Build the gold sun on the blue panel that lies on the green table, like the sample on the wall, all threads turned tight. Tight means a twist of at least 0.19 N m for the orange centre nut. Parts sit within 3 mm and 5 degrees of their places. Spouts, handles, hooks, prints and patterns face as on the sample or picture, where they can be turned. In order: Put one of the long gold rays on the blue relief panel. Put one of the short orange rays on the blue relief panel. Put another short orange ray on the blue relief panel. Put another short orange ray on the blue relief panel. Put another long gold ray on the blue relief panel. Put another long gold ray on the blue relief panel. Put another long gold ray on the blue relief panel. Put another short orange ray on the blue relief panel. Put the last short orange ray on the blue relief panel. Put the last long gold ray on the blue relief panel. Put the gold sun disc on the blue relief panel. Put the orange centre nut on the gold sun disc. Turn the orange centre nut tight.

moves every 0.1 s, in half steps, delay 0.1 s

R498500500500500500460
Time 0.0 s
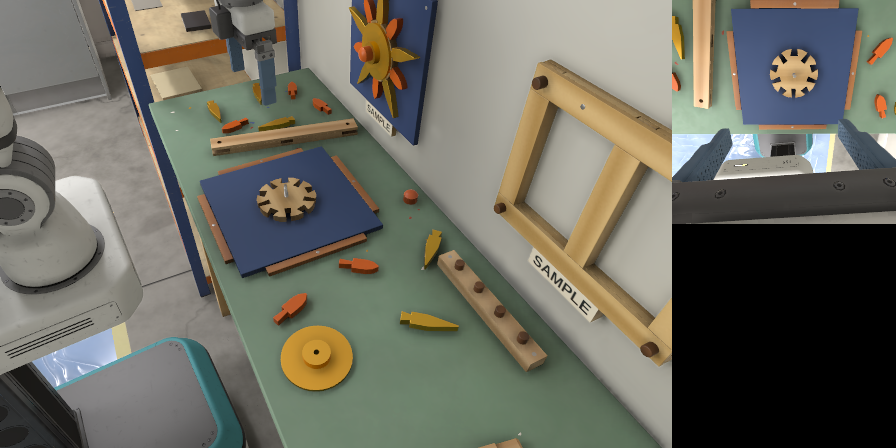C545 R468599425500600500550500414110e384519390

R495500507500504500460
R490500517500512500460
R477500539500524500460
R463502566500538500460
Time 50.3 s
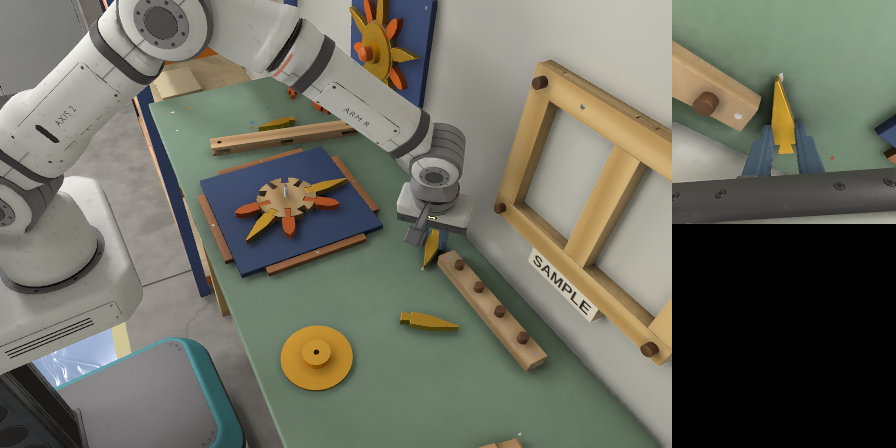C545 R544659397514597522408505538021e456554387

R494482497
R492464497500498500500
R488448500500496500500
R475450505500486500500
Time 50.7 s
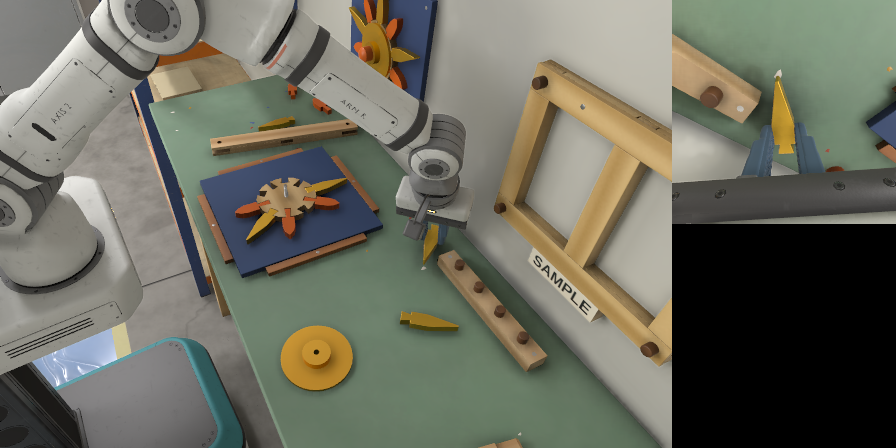C545 R543654397514597522407505537021e454552386

R450466511500470500500
R421484520502452500500
R396494526502438500500
R379498530500428502500
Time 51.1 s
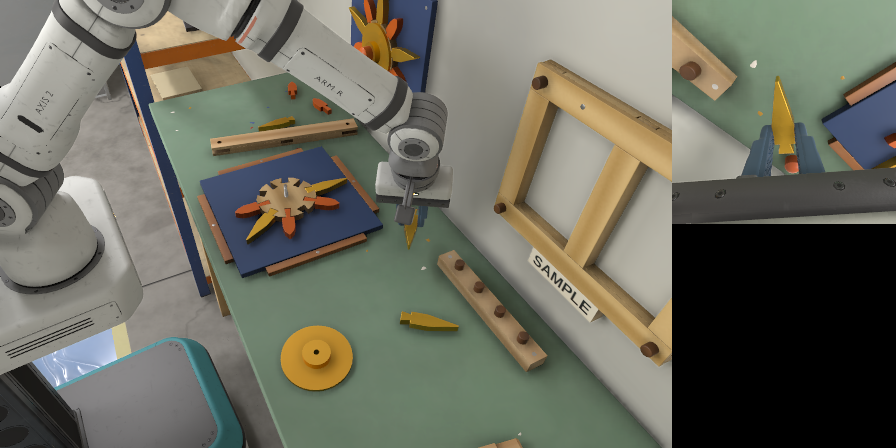C545 R531648400508596525401505512021e447545387

R373498531500422502500
R373498529500424502500
R379498528502428502500
R398502524502438502500
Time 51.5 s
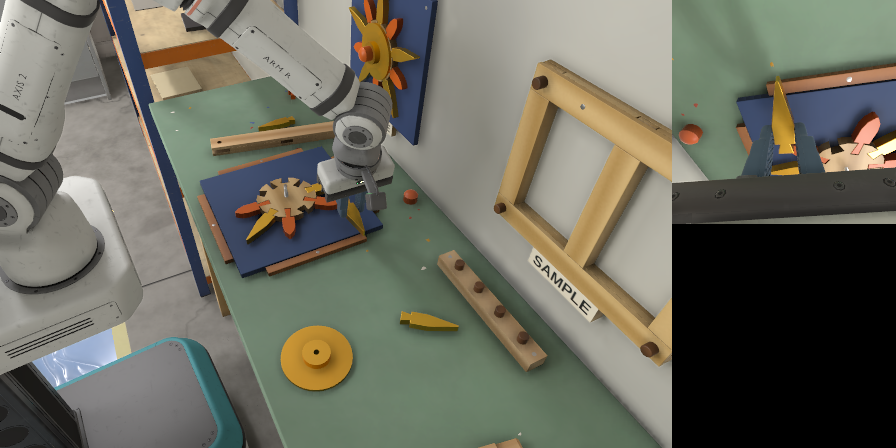C545 R504648407494597525409505458021e435536390

R425510518500452502500
R452516512500470500500
R477518505500486500500
R492512501
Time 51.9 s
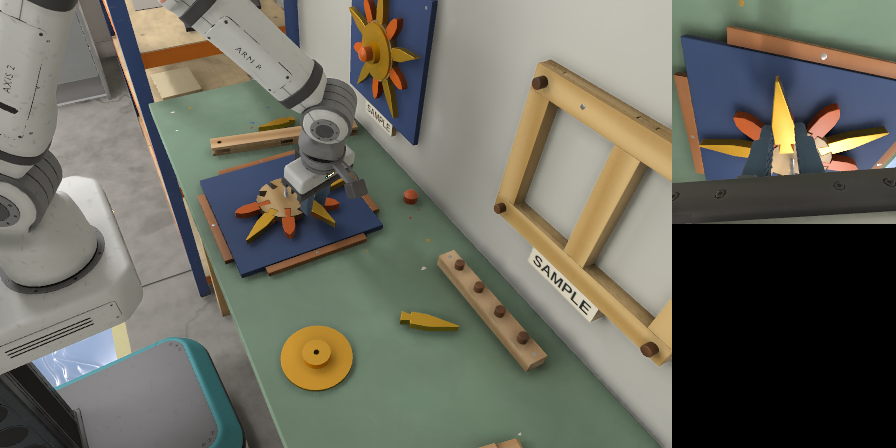C545 R490650411486597522426505433021e429532392

R498506500
hold
hold
R498502500
R498506500
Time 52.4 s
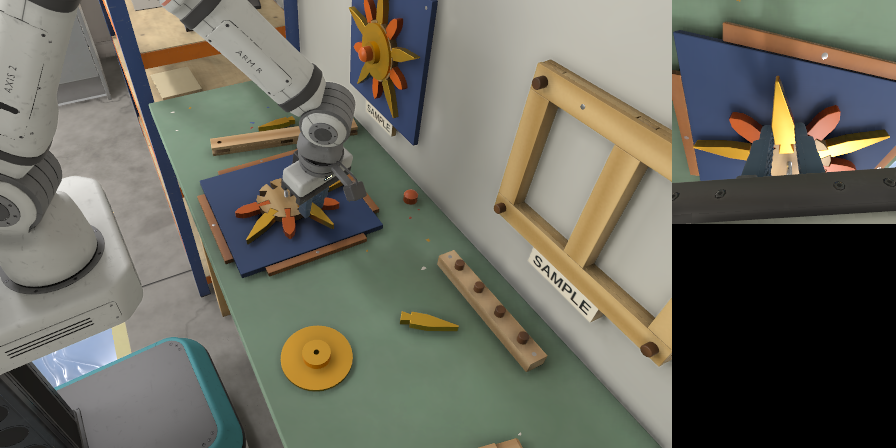C545 R490651411486597522426505433021e429532392

R498508500
R498508500
R498506500
hold
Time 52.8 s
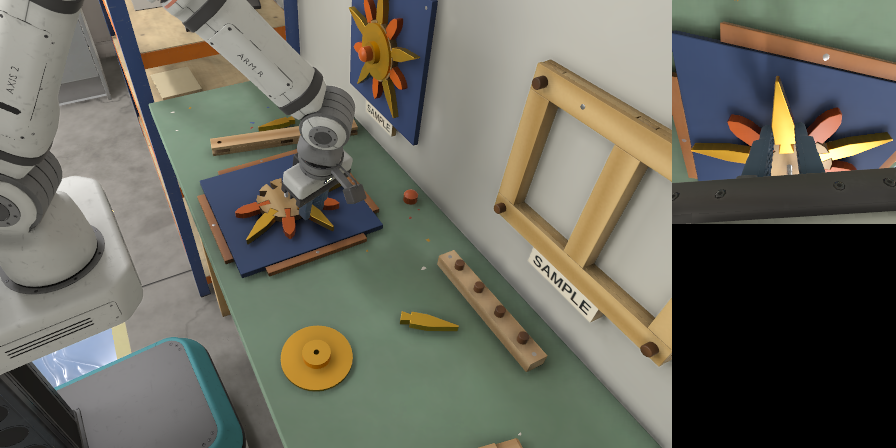C545 R490653411486597522426505433021e430533392

R498502498
hold
R498502498
R498504500
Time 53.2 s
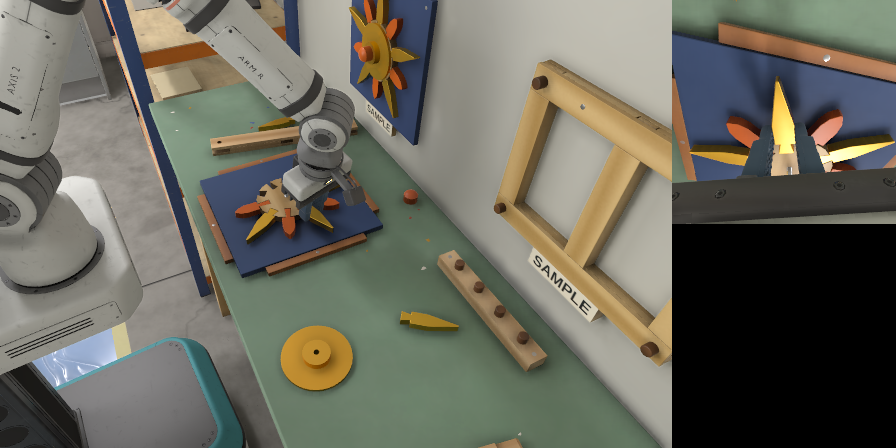C545 R490654411486596522426505433021e431533392

R498508500
R498512500
R498512498
R498508498
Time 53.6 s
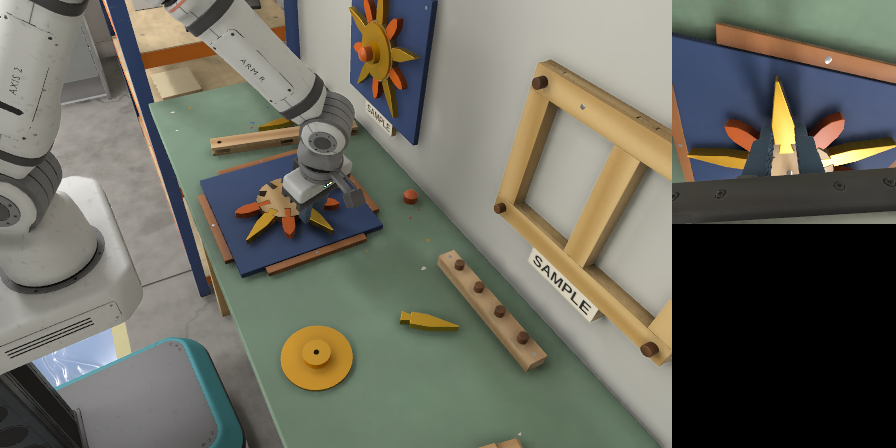C545 R490655411486597522426505433021e432534393

R498504500
hold
hold
R498502500500500500514
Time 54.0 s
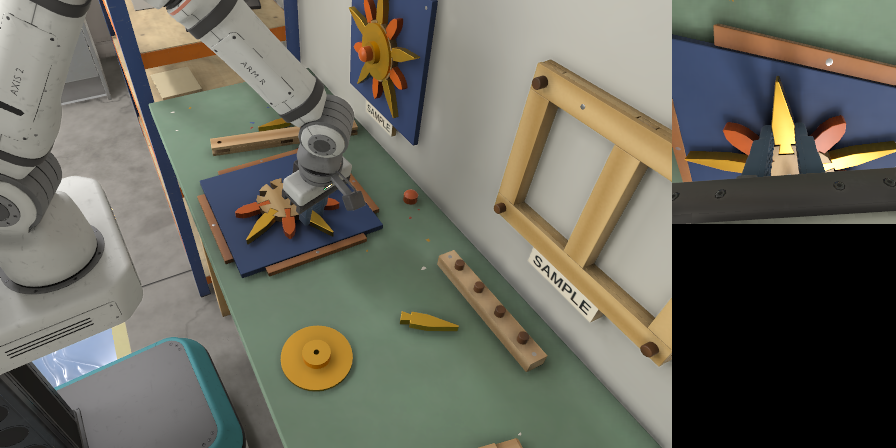C545 R490656411487597522426505433021e432534393

hold
hold
hold
R498494498
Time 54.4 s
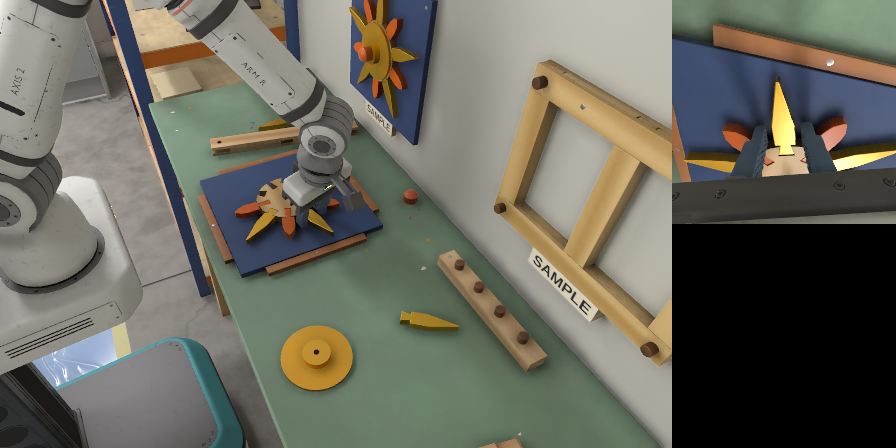C545 R490657411486597522426505433035e432534393

R498482498
R501468494500498500500
R508456489500496500500
R520460474498492498500
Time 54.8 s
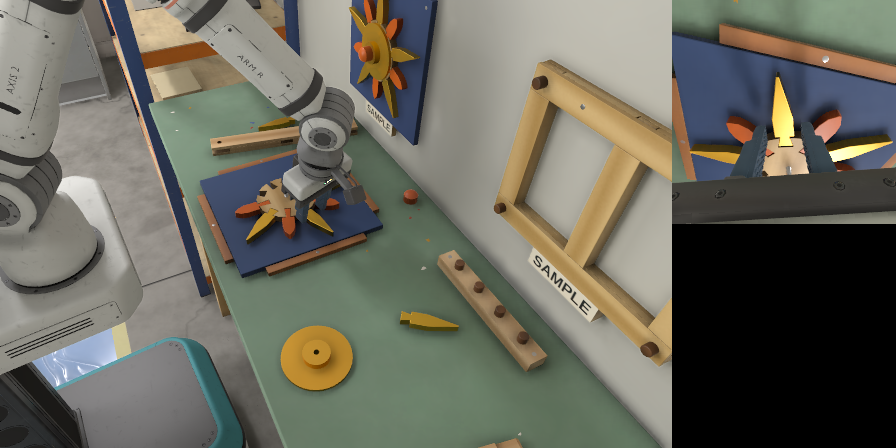C545 R490652410486597522427505432035e430533392

R534478454494486497500
R551492434493478495500
R568500414491472493500
R576500403491470491500
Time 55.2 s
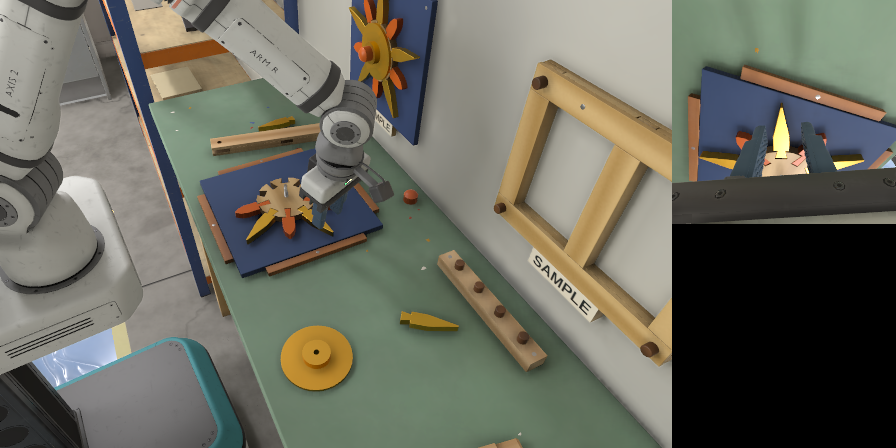C545 R499648399487598516436504423035e432534390

R576500399489468488500
R578500398489468488500
R578500398489468488500
R576502401491468489500
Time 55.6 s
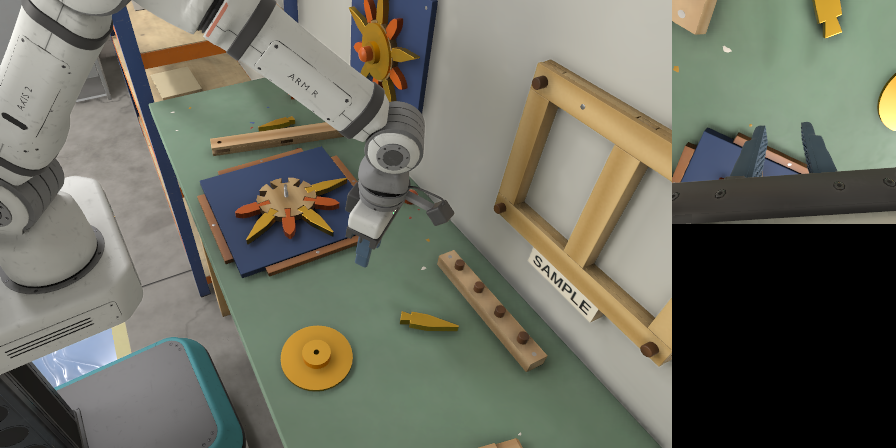C545 R516648378491599507456502410035e441540383

R571500409494470487500
R559502423493476489500
R544506441495482491500
R527510465497488494500
